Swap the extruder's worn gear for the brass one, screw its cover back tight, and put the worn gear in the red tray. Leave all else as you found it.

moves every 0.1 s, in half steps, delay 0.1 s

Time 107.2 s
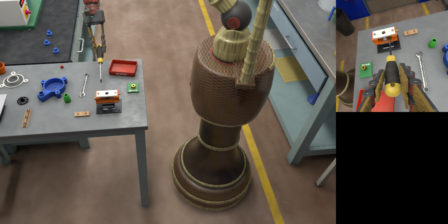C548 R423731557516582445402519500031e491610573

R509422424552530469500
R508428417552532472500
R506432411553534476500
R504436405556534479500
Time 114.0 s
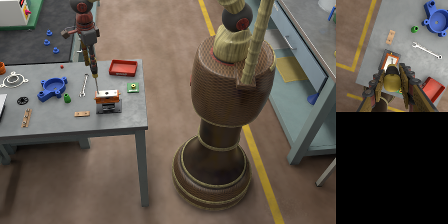C548 R425713507499600500449500586031e513585528

R503506503500500503500
R501506502500480500500
R503506500503442500500
R506506500501406502500
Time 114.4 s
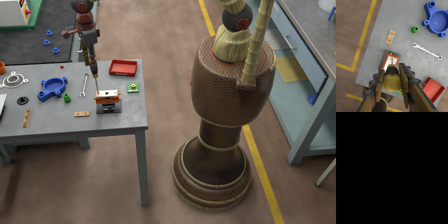C548 R425713507499600500446500584031e513585528

R508506501501384502500
R508506504501376502500
R508506504501372502500
R508506504501372502500
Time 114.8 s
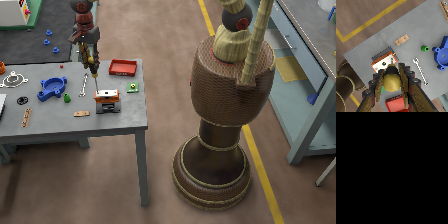C548 R426713506500600500404500527031e513585528

R507506505503372503500
R507504505503372503500
R505504506503372503500
R504504507501372502500
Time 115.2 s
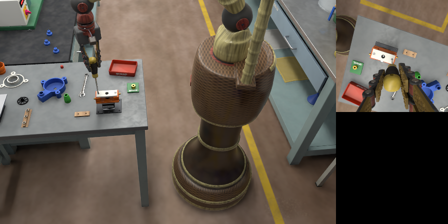C548 R427713506501600499417501444031e513585528

R504504507501372502500
R504504507500382503500
R502504506500400503500
R501504504500432503500
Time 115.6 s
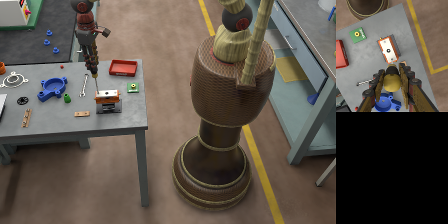C548 R427713507502600500488500401031e513585529

R503504503500466503500
Re487498498
hold
hold
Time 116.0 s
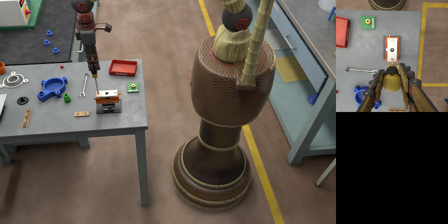C548 R428713508502600500519500402031e513585529

R501504502
R501504502498494501500
R501504504501464502500
R502504506501428502500
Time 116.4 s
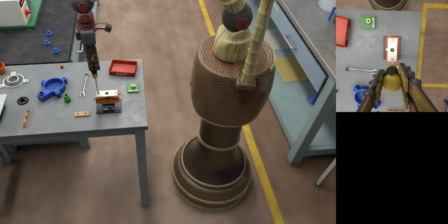C548 R427713508502600500522500402031e513585529

R501504507501400502500
R501504507503388500500
R500504506504382502500
R500504506504382502500
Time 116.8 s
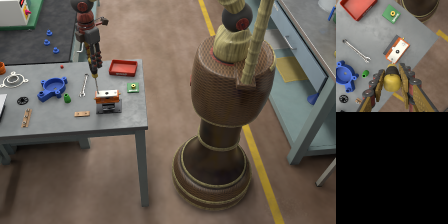C548 R427713508502600501578499438031e513585529

R498504504503382503500
R498504504503382503500
R498502501503380503500
R498502501503380503500
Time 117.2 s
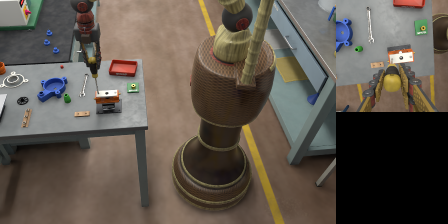C548 R426713509500600501599499514031e513585529

R500502500504380502500
R500502500503384503500
R500502500503400503500
R501502502501420502500
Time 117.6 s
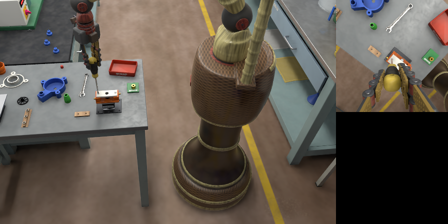C548 R426713508499600501559500581031e513585529

R501504502501452502500
hold
hold
hold
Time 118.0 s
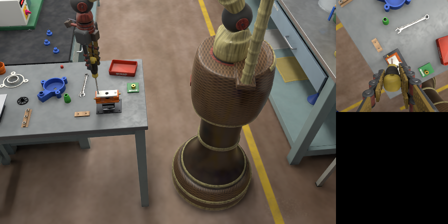C548 R425713508499600501534500594031e513585529

R504488505500530503500
R504476505498566501500
R505474506498598501500
R508484506497616500500
R510494505497626500500
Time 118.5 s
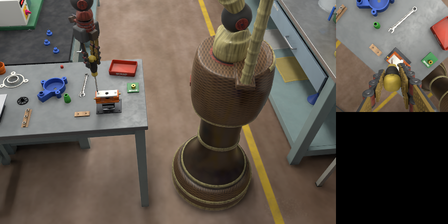C548 R425711508499600501567500574031e515584529

R507496505497630500500
R507496502499630498500
R507496502499630498500
R507496499497630500500
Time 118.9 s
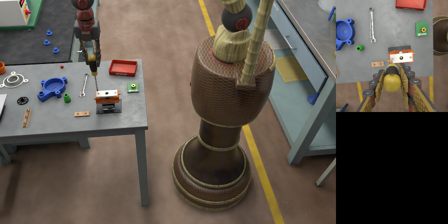C548 R426710509500600502600500496031e515584529

R507496499497630500500
R507496499497630500500
R504496499497630500500
R503496497497630500500
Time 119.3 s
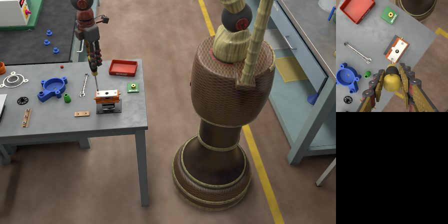C548 R427710508502600501559500419031e515584529

R503496497497630500500
R503496497497630500500
R502496499496630501500
R500494497497630503500
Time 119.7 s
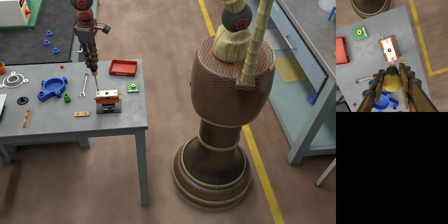C548 R427710507502600500474501404031e515584529

R500496500497630500500
R499496498497630500500
R498496501497630500500
R498496501497630500500
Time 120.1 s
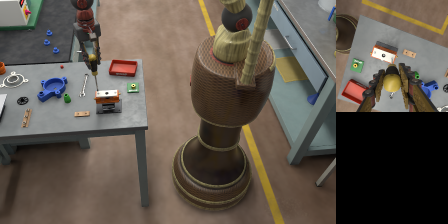C548 R427710507501600499408500461031e515584529

R498496501497626500500
R500498503498616501500
R498500504498598501500
R500500503498562501500
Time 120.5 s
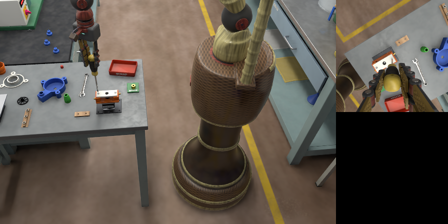C548 R426711507499600499410500544031e515584529

hold
R501496502500504500500
hold
hold
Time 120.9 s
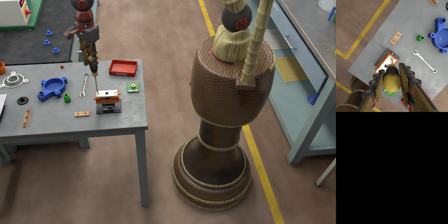C548 R426711507499600499425500567031e515584529

R506502500
R507508502
R507510502
R504506502500502500500
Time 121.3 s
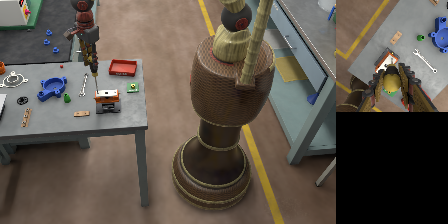C548 R426712507499600499425500567031e515585529

hold
hold
R504504502500460500500
R507506502502418499500
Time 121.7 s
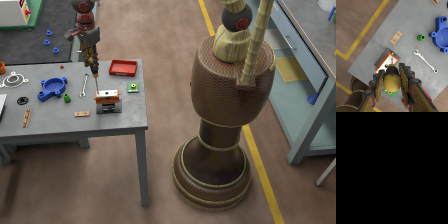C548 R426713507499600499426499567031e514585529

R507506502502388499500
R510504502502376499500
R510504502503370500500
R511504504503370500500
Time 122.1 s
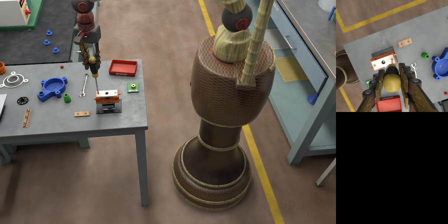C548 R427713506500600499400500507031e514585529

R510504505502370499500
R508504506502370499500
R506504508502368499500
R506504508504368499500
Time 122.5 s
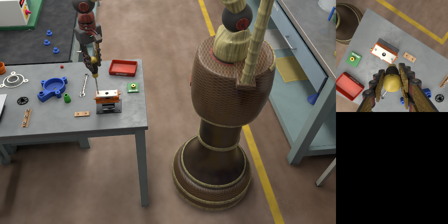C548 R428713507500600499432500427031e515585529

R505504506504370499500
R504502507504370499500
R504502507504370499500
R502502509503368500500
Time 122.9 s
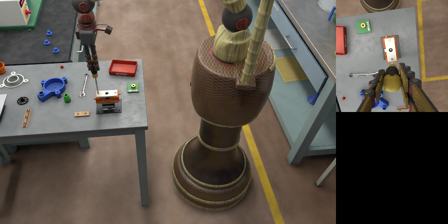C548 R428713508501600500515500401031e515585529

R501502507503368500500
R500502506504370499500
R500502503504370499500
R500502503504370502500
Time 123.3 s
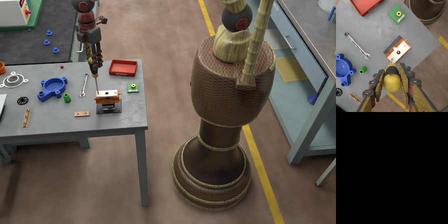C548 R427713509501600501586500450031e514586529

R500502503503368500500
R500502503503368500500
R498502501503370500500
R500502500503374500500
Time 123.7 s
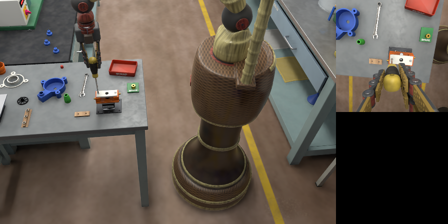C548 R426713508500600501593500536031e514586529

R502502499504390502500
R504502499501412502500
R503502500501448502500
R503502503500478500500
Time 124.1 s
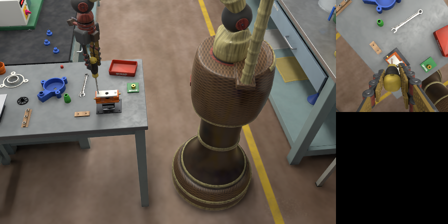C548 R426713508499600501543500590031e514586529

hold
hold
hold
R505490503500530500500
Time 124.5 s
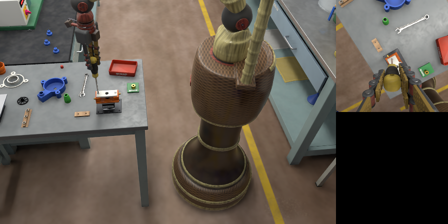C548 R426713508499600500534500594031e514586529

R505482503500564500500
R507480505500598500500
R507486505497616500500
R508494506497628500500
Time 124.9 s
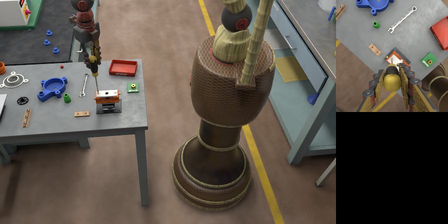C548 R426711508499600502567499575031e515585529

R507496505497630500500
R507496502497630500500
R507496499497630500500
R508496501497630500500
